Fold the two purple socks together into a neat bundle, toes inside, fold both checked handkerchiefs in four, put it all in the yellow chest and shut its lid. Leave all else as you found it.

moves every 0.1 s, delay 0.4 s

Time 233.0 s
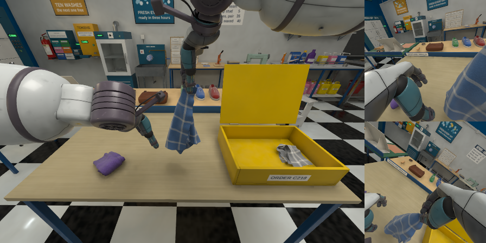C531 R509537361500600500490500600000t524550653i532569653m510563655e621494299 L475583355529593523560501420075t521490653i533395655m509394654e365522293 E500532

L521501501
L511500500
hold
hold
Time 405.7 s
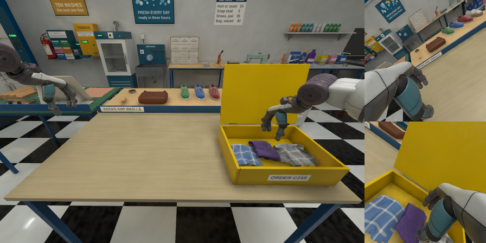C531 R609596385499599487499513599065t522515653i534600655m509600655e663530265 L371569389501600499501499400060t521482653i534402654m509402654e340526254 E500532

R520452518509500500500t500505499i500497499m500497499
R520451518509500500500t500501500i500499500m500499500e498489500
R519451518509500500500t500501500i500499500m500499500
R519451519509500500500t500506500i500496500m500497500
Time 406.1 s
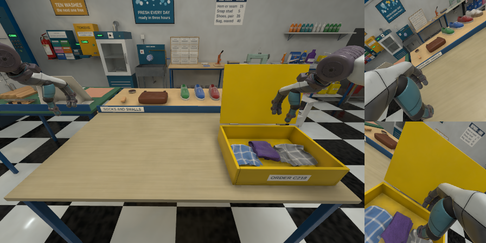C531 R616575390500600497499503600053t522521653i534594655m509594655e664526262 L371569389501600499501499400060t521482653i534402654m509402654e340526254 E500532

R519452519509500500500t500501500i501500500m500501500
R520452519509500500500i500501500m500501500e496489503
R520452518510500499500e496492505
R519451518510500499500t500498500e495496509
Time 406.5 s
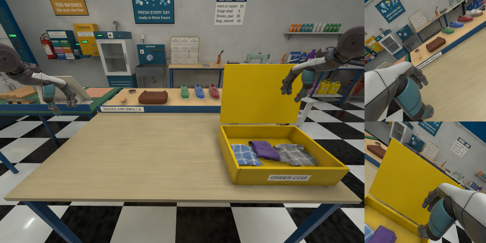C531 R624554398499600509499491600050t522522653i533593654m509593654e664522262 L371569389501600499501499400060t521482653i534402654m509402654e340526254 E500532

R519453519509500500500
R519456523509501500500
R515467533510501500500
R510481543510500499500
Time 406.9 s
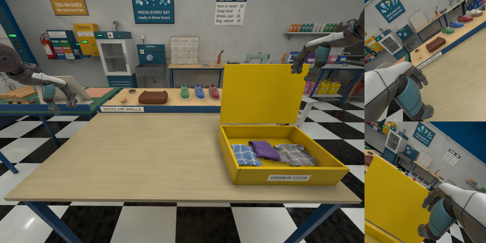C531 R632534407499597522498478597049t522524653i534593654m509593654e662519263 L371569389501600499501499400060t521482653i534402654m509402654e340526254 E500532

R505498548510500499500e483497528
R501507547510500499500e485501524
R499511538510500500500
R500508527510501500500
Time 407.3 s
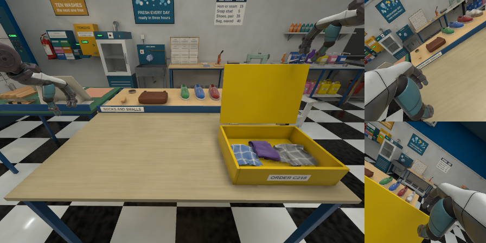C531 R639517419499594534499465594050t522523653i533593654m509593654e658517270 L371569389501600499501499400060t521482653i534402654m509402654e340526255 E500532

R501506514
hold
hold
hold
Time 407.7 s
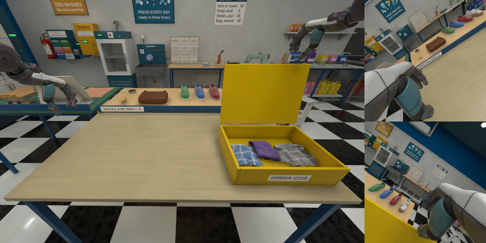C531 R640519437499589546499454589050t522523653i534593654m509593654e651517280 L371569389501600499501499400060t521482653i534402654m509402654e340525254 E500532

hold
hold
R500509498
R500518495
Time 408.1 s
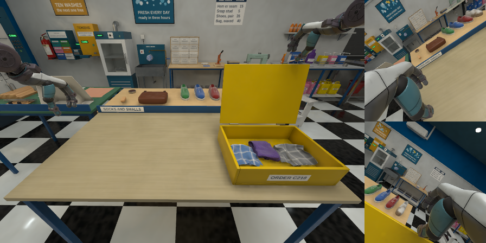C531 R640519439499587549499451587050t522523653i534593654m509593654e651518282 L371569389501600499501499400060t521482653i534402654m509402654e340526254 E500532

R501525494
R500525493
R500526493500499500500e509508489
R500525494e508507489
